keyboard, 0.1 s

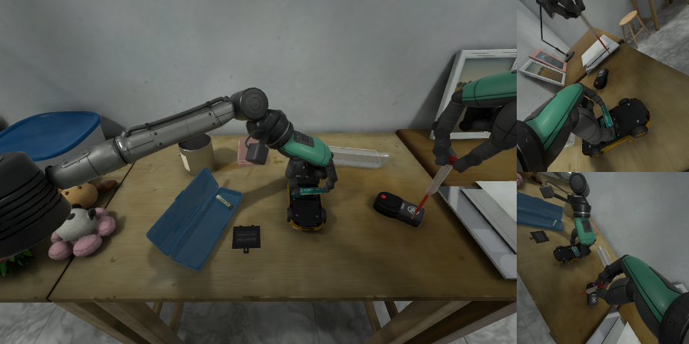R 257 194 237, 1 100 2, -46 -1 89, 3, tips 15 38 125, 24 56 126, 6 57 125, -10 43 56, -22 42 51. L 105 348 336, 13 99 1, -99 13 6, 30, tips 15 -16 124, 15 -77 126, 6 -45 62, -11 -43 56, -22 -42 51. Base. Head 5 25. Camera 418, -2 67 75, 100 2 0

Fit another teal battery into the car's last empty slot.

R> x3 L> f3 x15
